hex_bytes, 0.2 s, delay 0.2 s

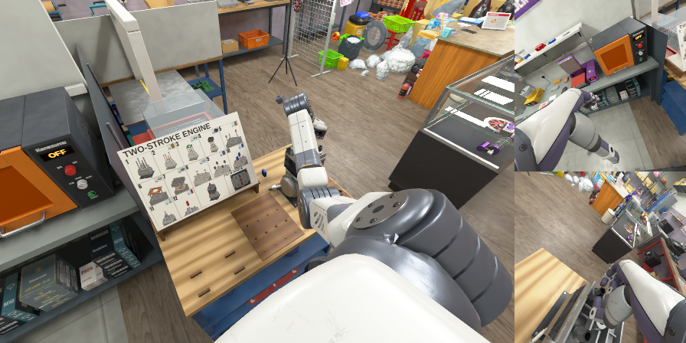R 197 574 697, 0 100 -1, 81 1 59, 11, tips 18 28 106, 18 66 108, 6 43 69, -10 41 60, -22 41 54. L -575 301 -156, 12 98 12, 70 0 -71, 96, tips 15 12 123, 21 -106 124, 4 -106 125, -13 -107 122, -28 -104 102. Base. Head -44 47. Camera 816, 0 73 68, 100 0 0

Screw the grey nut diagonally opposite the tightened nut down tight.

7FA804802816809316E5B8008008008008008008008008168017FB8178037F7813800800800800800800000800800800800800800800800800800800800800800800800800800800800
